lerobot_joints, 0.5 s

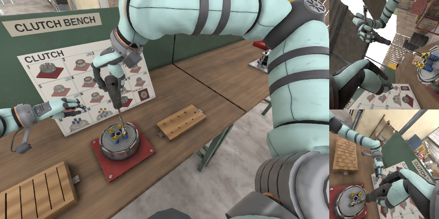R joints 109 69 -76 117 116 -68 48, 441 -76 320, 1 1 -100, 68 74 1, 24, tips 7 20 104, 20 54 104, 5 60 105. L joints 47 33 -24 90 122 -61 -54, 539 31 196, 32 -65 -69, 10 75 -65, 5, tips 13 -27 105, 13 -52 106, 6 -37 62. Torso joints 271. Base. Head -29 41. Camera 117 -41 550, 60 -37 -71, -48 -87 5
{"right_j1.pos": 108.8, "right_j2.pos": 69.1, "right_j3.pos": -75.7, "right_j4.pos": 117.2, "right_j5.pos": 116.0, "right_j6.pos": -67.7, "right_j7.pos": 48.0, "right_grip.pos": 30, "right_thumb_x.pos": 6.9, "right_thumb_y.pos": 19.9, "right_thumb_z.pos": 103.7, "right_index_x.pos": 19.7, "right_index_y.pos": 53.6, "right_index_z.pos": 104.2, "right_middle_x.pos": 5.2, "right_middle_y.pos": 59.8, "right_middle_z.pos": 105.5, "left_j1.pos": 46.7, "left_j2.pos": 33.2, "left_j3.pos": -23.6, "left_j4.pos": 90.2, "left_j5.pos": 122.4, "left_j6.pos": -61.3, "left_j7.pos": -53.5, "left_grip.pos": 6, "left_thumb_x.pos": 12.8, "left_thumb_y.pos": -27.1, "left_thumb_z.pos": 104.5, "left_index_x.pos": 12.8, "left_index_y.pos": -51.9, "left_index_z.pos": 105.7, "left_middle_x.pos": 5.6, "left_middle_y.pos": -36.5, "left_middle_z.pos": 62.1, "t1.pos": 270.6, "forward.pos": 0.0, "left.pos": 0.0, "turn_left.pos": 0.0, "pan.pos": -29.2, "tilt.pos": 40.5}

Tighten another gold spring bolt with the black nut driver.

{"right_j1.pos": 109.9, "right_j2.pos": 69.1, "right_j3.pos": -76.9, "right_j4.pos": 118.4, "right_j5.pos": 113.6, "right_j6.pos": -68.2, "right_j7.pos": 53.6, "right_grip.pos": 0, "right_thumb_x.pos": 17.3, "right_thumb_y.pos": 52.1, "right_thumb_z.pos": 93.3, "right_index_x.pos": 17.3, "right_index_y.pos": 37.6, "right_index_z.pos": 99.1, "right_middle_x.pos": 4.1, "right_middle_y.pos": 38.9, "right_middle_z.pos": 99.3, "left_j1.pos": 46.7, "left_j2.pos": 33.3, "left_j3.pos": -23.6, "left_j4.pos": 90.3, "left_j5.pos": 122.4, "left_j6.pos": -61.2, "left_j7.pos": -53.4, "left_grip.pos": 6, "left_thumb_x.pos": 12.8, "left_thumb_y.pos": -27.5, "left_thumb_z.pos": 104.6, "left_index_x.pos": 12.5, "left_index_y.pos": -52.4, "left_index_z.pos": 105.6, "left_middle_x.pos": 5.5, "left_middle_y.pos": -36.5, "left_middle_z.pos": 61.9, "t1.pos": 270.5, "forward.pos": 0.0, "left.pos": 0.0, "turn_left.pos": 0.0, "pan.pos": -29.1, "tilt.pos": 40.5}
